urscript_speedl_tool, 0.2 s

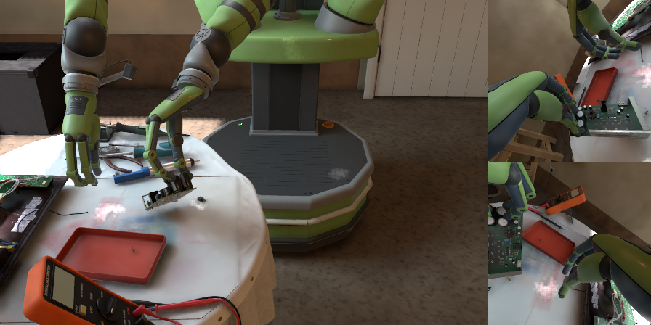R -294 517 814, 0 100 0, -12 0 -99, 25, tips 15 21 147, 24 61 144, 6 61 144. L -126 486 761, 12 85 -52, 69 30 66, 24, tips 15 -19 147, 24 -55 146, 6 -61 143. Camera 604, -1 52 85, 100 2 0

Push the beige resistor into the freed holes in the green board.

speedl(in_tool([0.000, 0.000, 0.000, 0.00, 0.00, 0.00]), a=5) # right
rq_move(202) # right
set_thumb([0.000, 0.000, 0.000]) # right
set_index([0.000, 0.000, 0.000]) # right
set_middle([0.000, 0.000, 0.000]) # right
speedl(in_tool([-0.030, 0.037, 0.032, -0.21, 0.26, -0.28]), a=5) # left
rq_move(237) # left
set_thumb([0.000, 0.000, 0.000]) # left
set_index([0.000, 0.000, 0.000]) # left
set_middle([0.000, 0.000, 0.000]) # left
